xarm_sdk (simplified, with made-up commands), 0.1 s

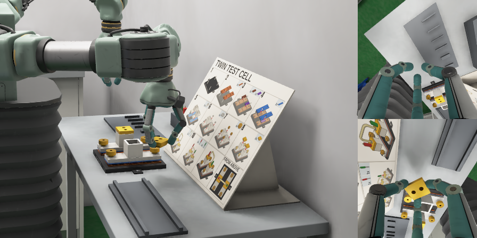R 433 -200 95, 0 0 -100, -96 28 0, 42, tips 0 -30 146, 24 14 146, -24 15 146. L 407 221 156, 0 0 -100, 100 0 0, 21, tips 0 19 147, 16 -9 147, -16 -9 147. Base. Camera 10 -1537 535, 32 91 -27, 95 -32 4
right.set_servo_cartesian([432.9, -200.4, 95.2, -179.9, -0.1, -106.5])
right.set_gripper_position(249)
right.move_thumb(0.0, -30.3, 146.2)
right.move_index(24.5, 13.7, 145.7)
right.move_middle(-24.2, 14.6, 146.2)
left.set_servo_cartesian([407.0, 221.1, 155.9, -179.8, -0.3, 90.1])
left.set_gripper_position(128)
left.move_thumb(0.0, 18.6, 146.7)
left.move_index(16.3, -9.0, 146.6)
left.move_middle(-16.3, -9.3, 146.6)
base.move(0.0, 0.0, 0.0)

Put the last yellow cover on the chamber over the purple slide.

right.set_servo_cartesian([413.6, -166.0, 107.4, -180.3, 0.3, -85.8])
right.set_gripper_position(163)
right.move_thumb(0.0, -19.5, 142.7)
right.move_index(12.9, 7.2, 141.5)
right.move_middle(-12.1, 5.2, 141.2)
left.set_servo_cartesian([407.0, 220.9, 155.9, -179.8, -0.3, 90.1])
left.set_gripper_position(131)
left.move_thumb(0.0, 18.7, 147.1)
left.move_index(16.6, -9.2, 146.7)
left.move_middle(-16.9, -9.8, 146.5)
